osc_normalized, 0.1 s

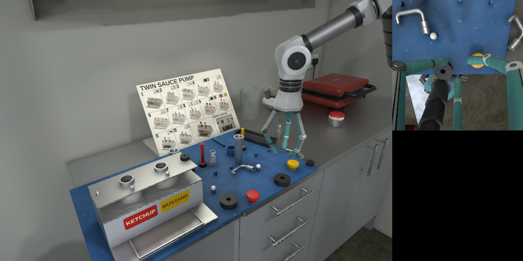R 113 -502 97, 0 1 -100, -100 -2 0, 40, tips 0 -26 199, 23 13 199, -23 14 199. Base. Camera 381 203 525, 1 -90 -43, -100 2 -6

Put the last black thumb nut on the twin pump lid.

[-0.133, -0.037, -0.045, 0.001, -0.002, 0.185, 0.54, 0.000, 0.000, 0.000, 0.000, 0.000, 0.000, 0.000, 0.000, 0.000, 0.000, 0.000, 0.000]
